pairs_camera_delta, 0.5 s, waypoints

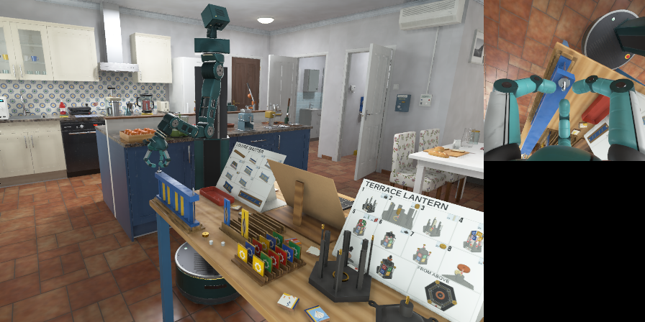R -420 31 1473, -2 97 24, 86 -11 51, 29, tips 0 -23 136, 20 11 136, -20 11 136. Base. Camera 589, 2 -97 -25

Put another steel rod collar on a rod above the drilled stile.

position x=+5 y=-65 z=-19 rotation rx=+0.4 ry=+0.7 rz=-0.2 grip=+2 thumb thumb_x=+0 thumb_y=-1 thumb_z=+1 index index_x=+1 index_y=+1 index_z=+1 middle middle_x=-1 middle_y=+1 middle_z=+1 | base forward=+0 left=+0 turn_left=+0.0
